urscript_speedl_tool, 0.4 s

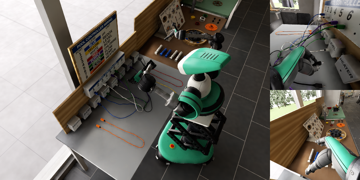R 288 1090 1437, -60 71 36, 52 0 85, 96, tips 15 -12 123, 21 106 124, 4 106 125, -13 107 122, -28 104 102. L -38 1271 1078, -59 77 25, 38 -1 93, 2, tips 15 -34 124, 16 -57 125, 7 -44 67, -9 -40 59, -21 -40 54. Base. Camera 1353, 0 79 61, 100 0 0

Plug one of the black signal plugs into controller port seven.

speedl(in_tool([0.000, 0.000, 0.000, 0.00, 0.00, 0.00]), a=5) # right
rq_move(0) # right
set_thumb([0.000, 0.000, 0.000]) # right
set_index([0.000, 0.000, 0.000]) # right
set_middle([0.000, 0.000, 0.000]) # right
set_ring([0.000, 0.000, 0.000]) # right
set_little([0.000, 0.000, 0.000]) # right
speedl(in_tool([0.123, -0.025, -0.187, -0.09, 0.00, 0.10]), a=5) # left
rq_move(255) # left
set_thumb([0.000, 0.000, 0.000]) # left
set_index([0.000, 0.000, 0.000]) # left
set_middle([0.000, -0.002, -0.007]) # left
set_ring([0.000, -0.002, -0.003]) # left
set_little([-0.002, -0.003, -0.006]) # left
set_base([0.000, 0.000, 0.000])
